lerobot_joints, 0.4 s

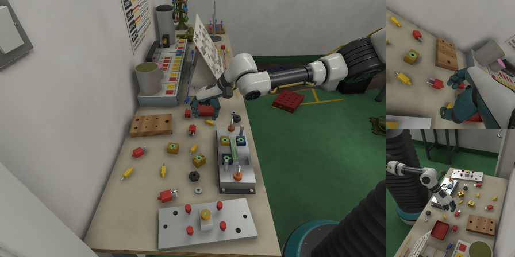R joints 11 35 71 11 -52 38, 468 -562 76, 3 -3 -100, 76 -64 4, 49, tips 15 15 124, 24 79 125, 6 79 125, -10 40 66, -22 39 60. Torso joints 443. Base. Camera 693 -6 550, -22 -71 -67, -94 33 -4
{"j1.pos": 11.2, "j2.pos": 34.6, "j3.pos": 70.6, "j4.pos": 10.7, "j5.pos": -52.0, "j6.pos": 38.1, "grip.pos": 51, "thumb_x.pos": 14.9, "thumb_y.pos": 14.5, "thumb_z.pos": 124.2, "index_x.pos": 23.7, "index_y.pos": 78.9, "index_z.pos": 125.3, "middle_x.pos": 5.9, "middle_y.pos": 78.9, "middle_z.pos": 125.4, "ring_x.pos": -9.8, "ring_y.pos": 40.0, "ring_z.pos": 66.1, "little_x.pos": -21.5, "little_y.pos": 39.1, "little_z.pos": 59.7, "t1.pos": 443.1, "forward.pos": 0.0, "left.pos": 0.0, "turn_left.pos": 0.0}

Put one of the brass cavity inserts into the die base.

{"j1.pos": 11.3, "j2.pos": 34.5, "j3.pos": 70.6, "j4.pos": 10.5, "j5.pos": -52.1, "j6.pos": 38.0, "grip.pos": 51, "thumb_x.pos": 15.0, "thumb_y.pos": 14.6, "thumb_z.pos": 124.2, "index_x.pos": 23.7, "index_y.pos": 78.9, "index_z.pos": 125.3, "middle_x.pos": 5.9, "middle_y.pos": 78.7, "middle_z.pos": 125.3, "ring_x.pos": -9.8, "ring_y.pos": 40.1, "ring_z.pos": 65.6, "little_x.pos": -21.4, "little_y.pos": 39.1, "little_z.pos": 59.1, "t1.pos": 443.0, "forward.pos": 51.8, "left.pos": -10.9, "turn_left.pos": 6.0}
